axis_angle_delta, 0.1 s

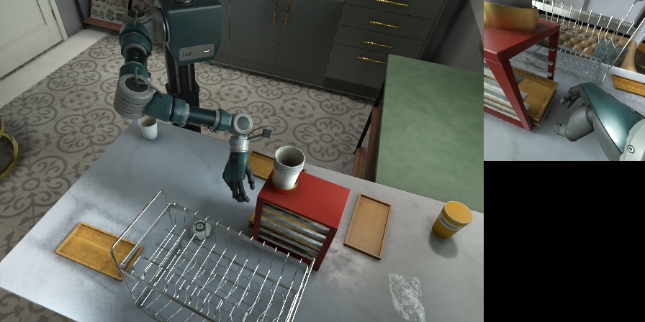R 614 14 105, 32 27 -91, 65 -76 1, 41, tips 15 20 125, 24 75 125, 7 75 125, -10 40 66, -21 39 59. Base. Camera 1197 -304 947, -62 30 -73, 40 92 5

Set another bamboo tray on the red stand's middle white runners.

position: -2.0 0.6 0.1; rotation: -0.34 0.92 -0.19 2.6; gripper: 4.3; thumb: 0.0 -0.1 0.0; index: 0.0 0.1 0.0; middle: 0.0 0.1 0.0; ring: 0.0 0.0 0.0; little: 0.0 0.0 -0.1
base: 0.0 0.0 0.0
